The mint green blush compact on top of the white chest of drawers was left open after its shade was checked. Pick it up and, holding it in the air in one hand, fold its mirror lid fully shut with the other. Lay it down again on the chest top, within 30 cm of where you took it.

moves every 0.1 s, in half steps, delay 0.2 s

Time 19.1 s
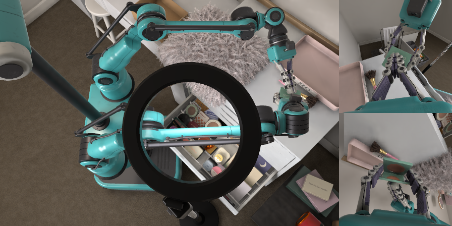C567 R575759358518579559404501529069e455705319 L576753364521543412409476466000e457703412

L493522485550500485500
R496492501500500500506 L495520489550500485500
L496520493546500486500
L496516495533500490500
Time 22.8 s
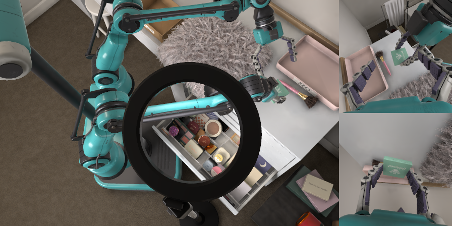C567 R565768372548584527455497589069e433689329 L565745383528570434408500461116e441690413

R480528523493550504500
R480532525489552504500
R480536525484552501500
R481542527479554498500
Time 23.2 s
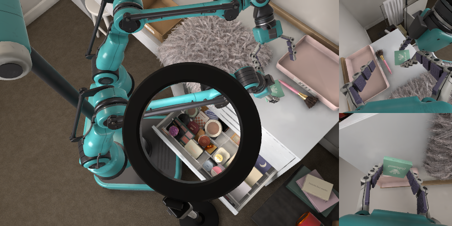C567 R562770374546586520479489597069e433689331 L565746385527570435407503464116e441691414

R479548527474554497500
R479554534474554497500
R498496499500500500500 L498496499500500500500
hold
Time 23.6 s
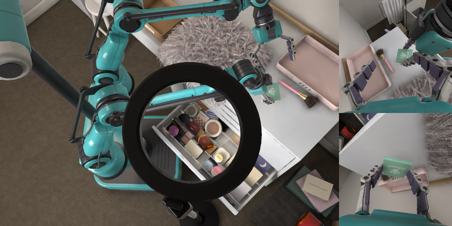C567 R561773373546588508505489599069e434690334 L565747386528571435406506466114e441691414

hold
L496502501
hold
L498498501
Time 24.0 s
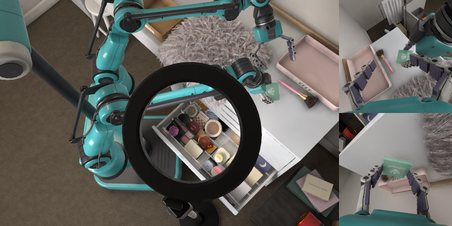C567 R561773374546588510499489599069e434690334 L565747386527571435406506467114e441691414

R504498493498496501500 L495492506
R512504484496492499500 L490484516
R522516477493484498500 L483472532
R530528468489478497500 L477462547
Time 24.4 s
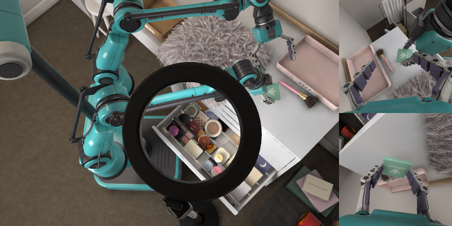C567 R562773373546588511497489599069e434690333 L565747387528571435406506466115e441691414

R531540465487472498500 L476458551
R529552466486468496500 L478462544
R523558474489472497500 L483472532
R517560480491480499500
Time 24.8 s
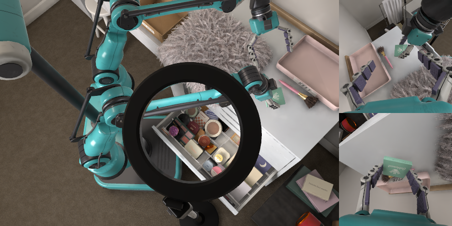C567 R567778368545588512484495599069e439693333 L562741394528571435406506466116e438689416

R510552486 L494490506
R504542493
R501528496
R499516498 L498496499
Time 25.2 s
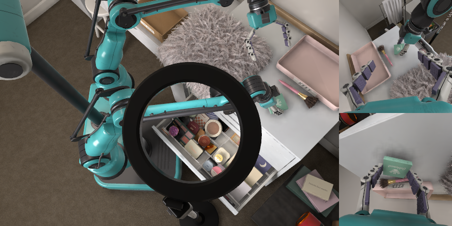C567 R569787366545589512475499597069e444696333 L561740396528571435406506466116e438689416

R498508499
hold
hold
hold
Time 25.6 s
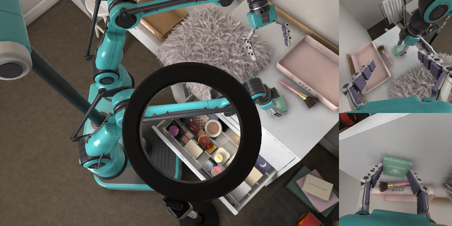C567 R569790366545589512475499597069e445697333 L561740396528571435406506466116e438689416

R498496499500500500520
hold
hold
hold
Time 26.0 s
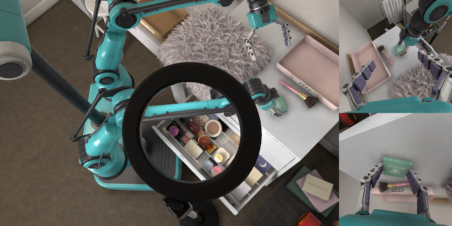C567 R569790366545589512475499597082e445697333 L561740396528571435406506466116e438689416

R499496498499500498508
R495484497
R486464494500500500514
R468436491503500495500
